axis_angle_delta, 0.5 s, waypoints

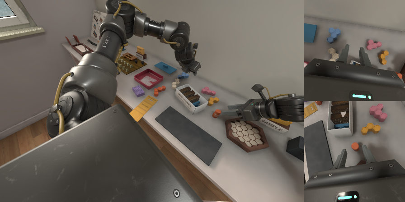R 592 70 91, 5 65 -76, 100 -7 0, 48. L 665 348 137, 64 0 -77, -1 -100 -1, 32. Base. Camera 100 60 521, 42 51 -75, 77 -64 0

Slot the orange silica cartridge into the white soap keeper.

right position: 0.2 3.4 -4.5; rotation: -0.95 -0.08 0.29 0.3
left position: 0.0 0.0 0.0
